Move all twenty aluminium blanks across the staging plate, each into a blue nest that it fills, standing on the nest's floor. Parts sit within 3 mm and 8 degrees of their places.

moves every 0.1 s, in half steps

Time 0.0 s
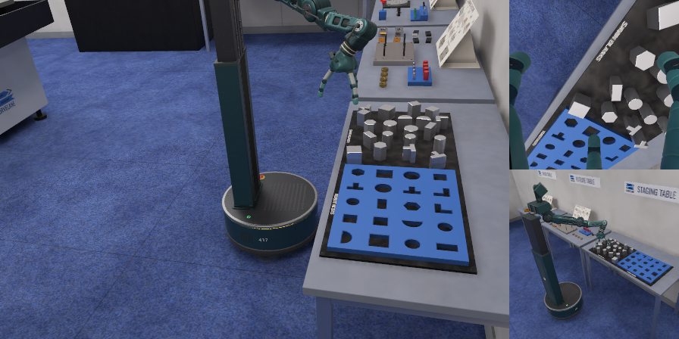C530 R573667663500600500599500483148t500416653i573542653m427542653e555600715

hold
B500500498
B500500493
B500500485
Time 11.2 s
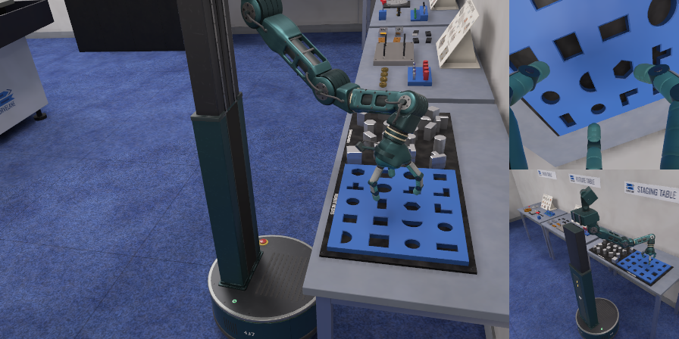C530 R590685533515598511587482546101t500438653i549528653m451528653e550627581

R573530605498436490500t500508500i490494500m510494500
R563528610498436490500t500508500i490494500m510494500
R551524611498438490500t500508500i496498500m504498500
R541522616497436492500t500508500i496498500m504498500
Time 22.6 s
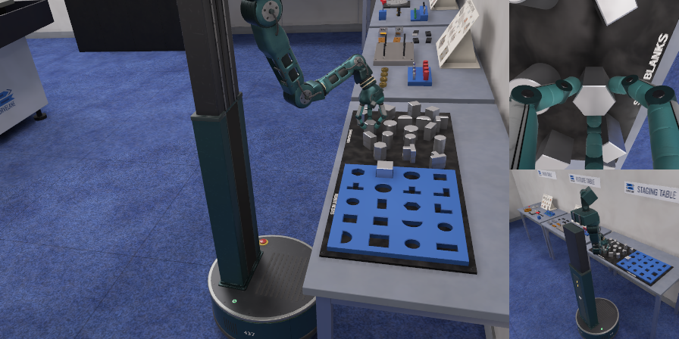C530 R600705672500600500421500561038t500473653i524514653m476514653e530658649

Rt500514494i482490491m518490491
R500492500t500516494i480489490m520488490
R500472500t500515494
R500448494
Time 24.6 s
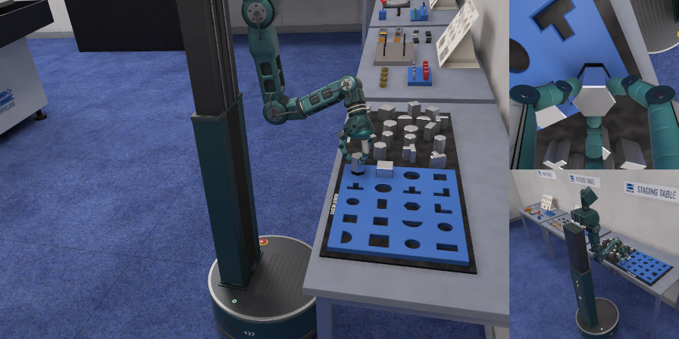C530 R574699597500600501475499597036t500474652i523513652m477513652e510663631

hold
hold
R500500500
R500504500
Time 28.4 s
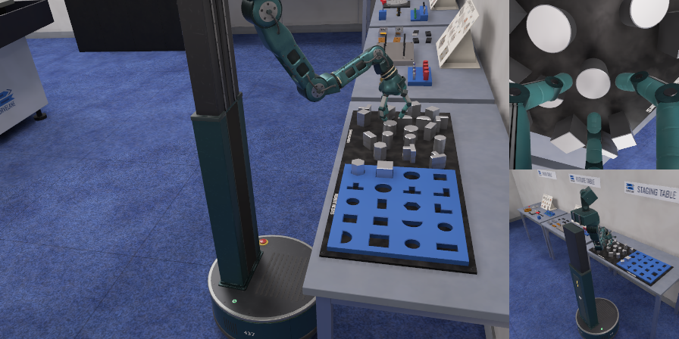C530 R619695668500600499405500530058t500463652i532518652m468519652e542653649

hold
hold
hold
R499512499
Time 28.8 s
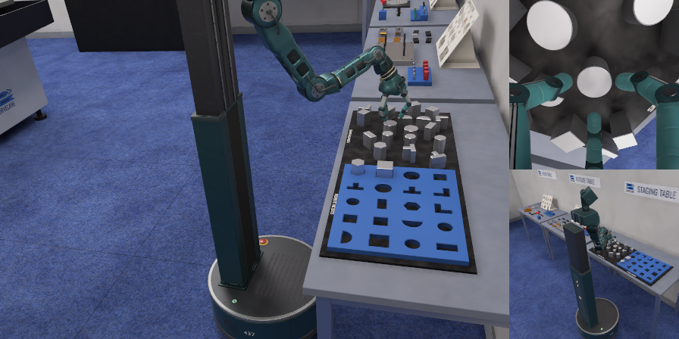C530 R619696669500600500405500530058t500463652i532518652m468519652e543653649

R500526497
R500540497
R500544500
R500536500
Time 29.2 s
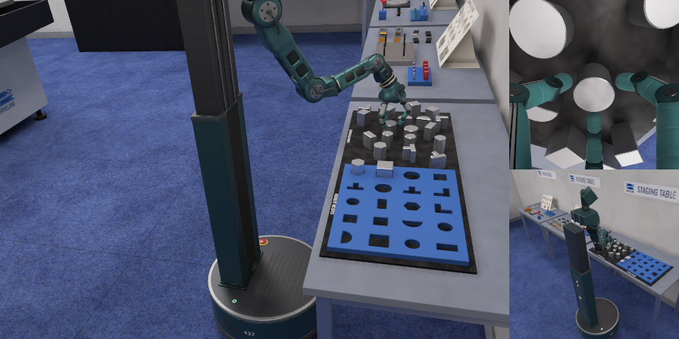C530 R619704668500600500405500530058t500463652i532518652m468519652e541653649

R500524500
R500512500
hold
hold
Rt500502500i498499500m502499500
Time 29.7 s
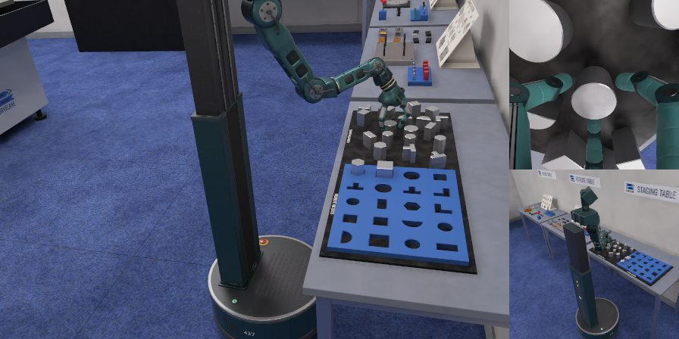C530 R619706668500600500405500530058t500463652i532518652m468519652e541653649

Rt500508500i493496500m507496500
R500500500t500501500i498499500m502499500
Rt500507498i490494497m510494497
Rt500513495i483490492m519489492
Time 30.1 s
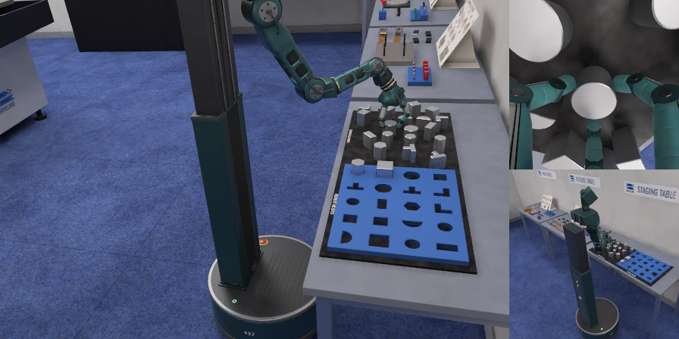C530 R619706669500600500405500530047t500468651i527516652m472516652e541653649

Rt500519493i476486489m525486488
R500496500
R500476500i478487490m523487489
R501452499
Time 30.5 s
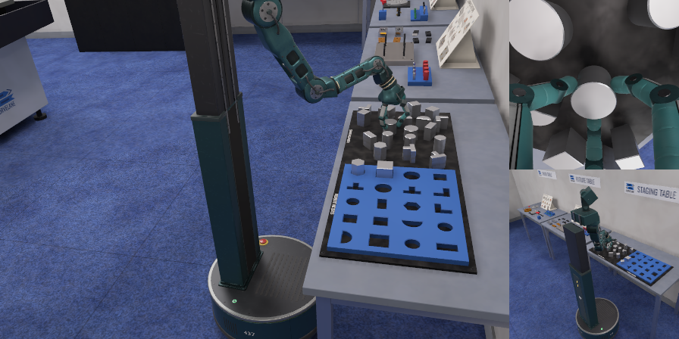C530 R619703668500600500405500530045t500469651i526515651m473515652e541653649

R501430487500502500500
R500420469501504501500
R499434441501508501500
R499458412500510500500
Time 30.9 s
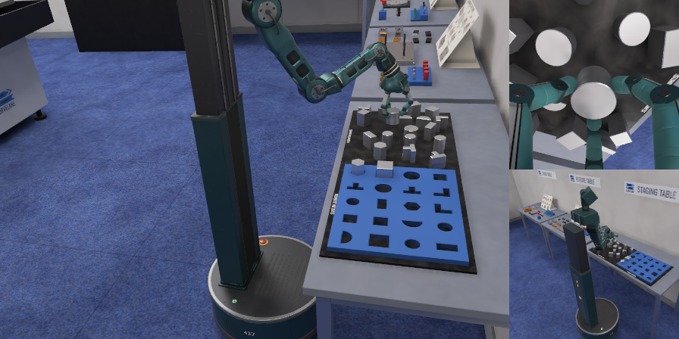C530 R619689659500600500406500534045t500469651i526515651m473515652e543653647

R496482390500514500500
R494494377500516500500
R494498371499518501500
R496498370499518501500
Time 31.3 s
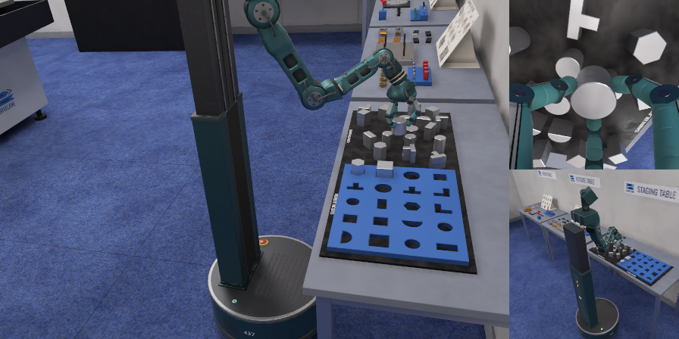C530 R618688633500600501411500545045t500469651i526515651m473515652e541655637

R496498373500518500500
R496498373499518499500
R496500373497518500500
R497506374499518501500
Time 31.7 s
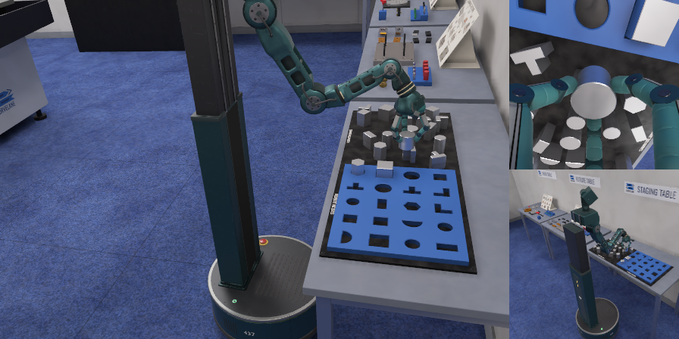C530 R617688605500600501418499557045t500469651i526515651m473515652e542654627

R497532385500516500500
R496556404499512499500
R495556431499510499500
R497540458
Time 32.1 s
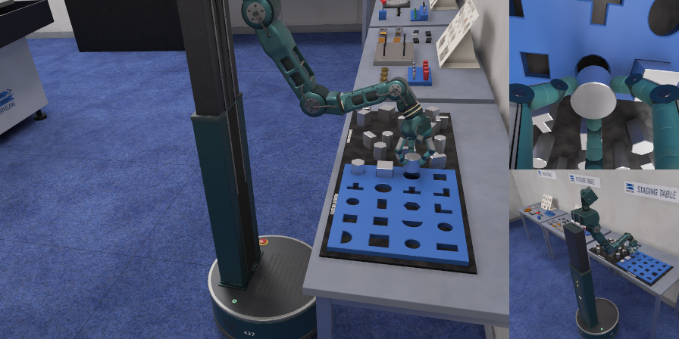C530 R617699586500600501423499564045t500469651i526515651m473515652e542653620

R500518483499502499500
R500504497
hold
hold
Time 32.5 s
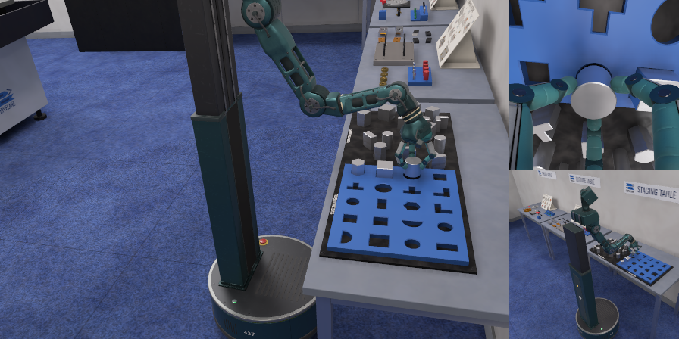C530 R617701585500600501423500564045t500469651i526515651m473515652e542653619

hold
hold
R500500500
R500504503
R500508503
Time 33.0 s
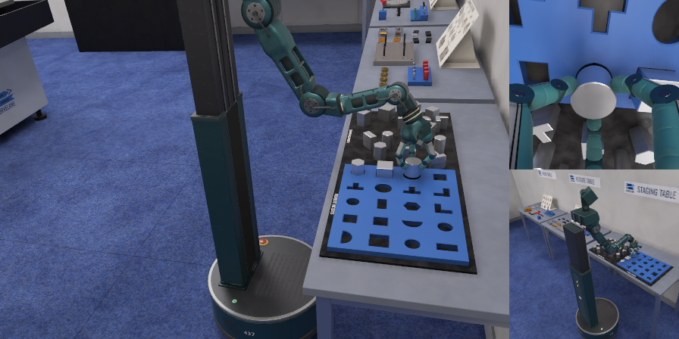C530 R617701586500600501423500564045t500469651i526515651m473515652e542653619

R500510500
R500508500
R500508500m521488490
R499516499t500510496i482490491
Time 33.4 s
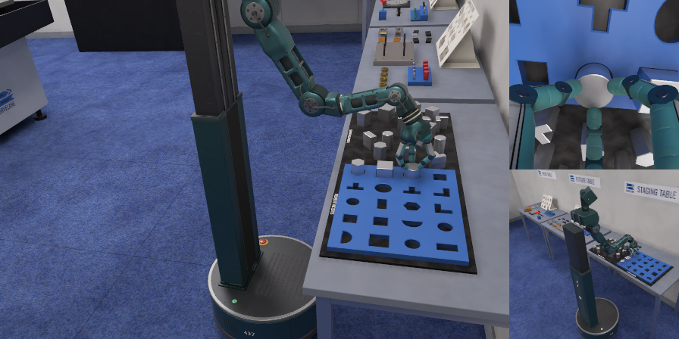C530 R617702586501600500423500564035t500475649i523513650m477513650e542653619

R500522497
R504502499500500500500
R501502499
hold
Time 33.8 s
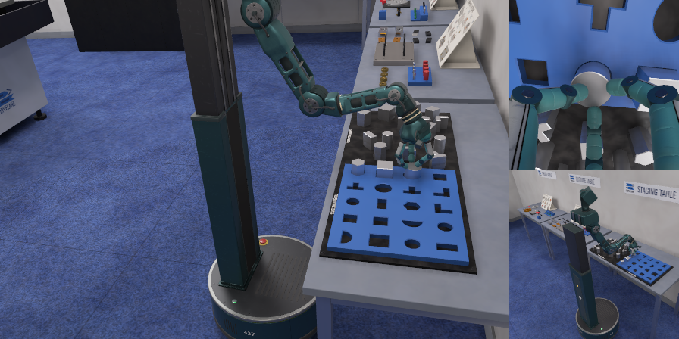C530 R616702586501600501423500564026t500485646i521512649m479512649e542653619

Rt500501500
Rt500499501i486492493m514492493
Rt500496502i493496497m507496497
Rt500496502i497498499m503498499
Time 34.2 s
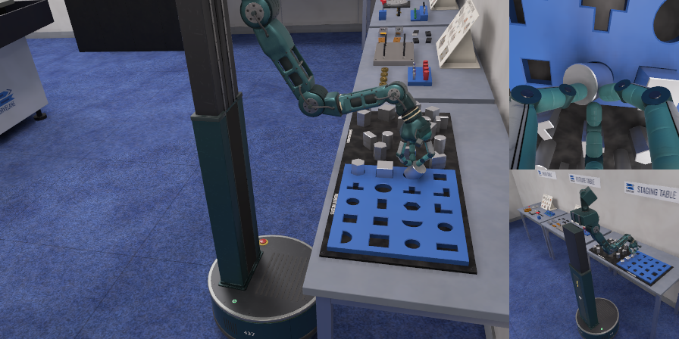C530 R617700586502600500423502564017t500481647i513508646m487508646e542653619

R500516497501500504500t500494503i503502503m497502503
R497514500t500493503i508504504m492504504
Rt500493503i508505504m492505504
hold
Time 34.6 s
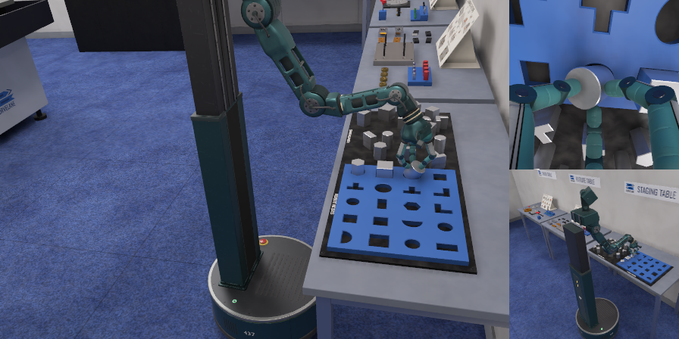C530 R617702586501600500423500564033t500473650i520512650m479512650e542653619

hold
hold
R496502501
R497500500500502503500t500497500i503502500m497502500
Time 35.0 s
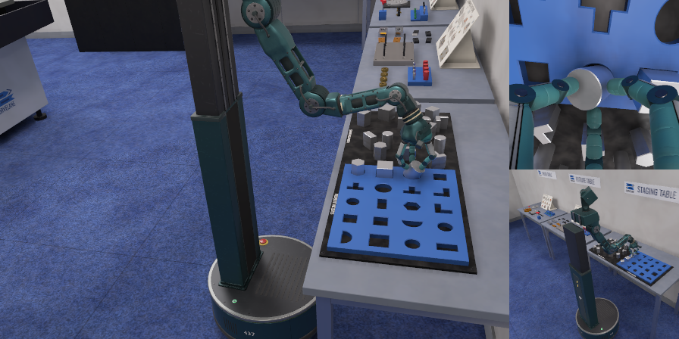C530 R617702586500600500423500564037t500471651i522513650m478513651e542653619

R499496501t500492501i509505501m491505501
R500488500t500488501i513508502m487508502
R500476500t500489502i512507502m488507502
R500470500t500493501
